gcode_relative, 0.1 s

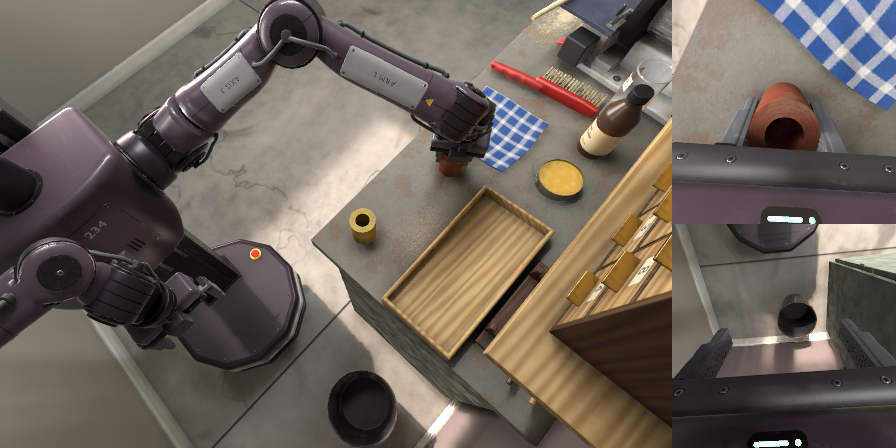R 306 31 136, 0 0 -100, 0 100 0, 110. L 418 662 34, -9 15 -98, 87 50 0, 51. Camera 614 190 778, -35 21 -91, 71 70 -11

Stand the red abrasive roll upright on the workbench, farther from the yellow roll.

T2 G91 G1 X0.0 Y0.0 Z0.0 A0.0 B0.0 C0.0 S84.6
